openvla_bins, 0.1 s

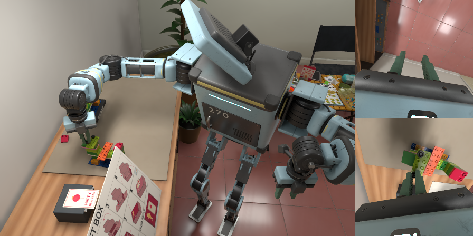R -368 87 1073, 0 74 68, 95 -21 23, 8. L 348 247 858, -1 73 68, 100 -1 3, 40. Base. Camera 963, 1 -73 -68

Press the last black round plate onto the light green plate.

128 130 129 128 127 129 16 128 128 128 128 128 128 91 128 128 128
